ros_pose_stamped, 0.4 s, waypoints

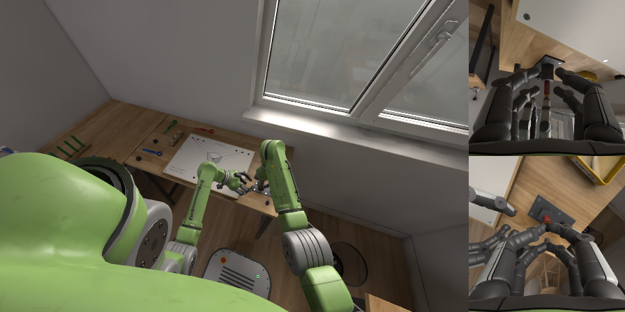R 482 19 107, 3 -4 -100, 58 -81 5, 1, tips 18 -7 145, 18 10 147, -18 4 145, -18 -5 145. L 458 93 75, 36 -61 -71, 86 51 0, 24, tips 18 20 147, 18 -20 147, -18 -20 147, -18 20 147. Base. Camera 99 27 805, 55 21 -81, 36 -93 0
right_pose: {position: {x: 0.4825, y: 0.0189, z: 0.1068}, orientation: {x: 0.953, y: 0.303, z: 0.009, w: 0.022}}
right_gripper: {position: 0.0009}
right_thumb: {thumb_x: 0.0180, thumb_y: -0.0067, thumb_z: 0.1451}
right_index: {index_x: 0.0184, index_y: 0.0102, index_z: 0.1466}
right_middle: {middle_x: -0.0184, middle_y: 0.0039, middle_z: 0.1455}
right_ring: {ring_x: -0.0184, ring_y: -0.0052, ring_z: 0.1451}
left_pose: {position: {x: 0.4579, y: 0.0931, z: 0.0748}, orientation: {x: 0.456, y: 0.804, z: -0.188, w: 0.333}}
left_gripper: {position: 0.0237}
left_thumb: {thumb_x: 0.0184, thumb_y: 0.0199, thumb_z: 0.1468}
left_index: {index_x: 0.0184, index_y: -0.0198, index_z: 0.1467}
left_middle: {middle_x: -0.0184, middle_y: -0.0196, middle_z: 0.1469}
left_ring: {ring_x: -0.0184, ring_y: 0.0198, ring_z: 0.1467}
base: {forward: 0.0000, left: 0.0000, turn_left: 0.000}

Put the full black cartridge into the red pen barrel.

right_pose: {position: {x: 0.4827, y: 0.0191, z: 0.1095}, orientation: {x: 0.953, y: 0.304, z: 0.001, w: 0.024}}
right_gripper: {position: 0.0037}
right_thumb: {thumb_x: 0.0180, thumb_y: -0.0078, thumb_z: 0.1452}
right_index: {index_x: 0.0184, index_y: 0.0118, index_z: 0.1467}
right_middle: {middle_x: -0.0184, middle_y: 0.0049, middle_z: 0.1455}
right_ring: {ring_x: -0.0184, ring_y: -0.0063, ring_z: 0.1451}
left_pose: {position: {x: 0.4584, y: 0.0933, z: 0.0748}, orientation: {x: 0.456, y: 0.804, z: -0.188, w: 0.332}}
left_gripper: {position: 0.0239}
left_thumb: {thumb_x: 0.0184, thumb_y: 0.0195, thumb_z: 0.1470}
left_index: {index_x: 0.0184, index_y: -0.0194, index_z: 0.1471}
left_middle: {middle_x: -0.0184, middle_y: -0.0198, middle_z: 0.1468}
left_ring: {ring_x: -0.0184, ring_y: 0.0192, ring_z: 0.1468}
base: {forward: 0.0000, left: -0.0001, turn_left: 0.000}
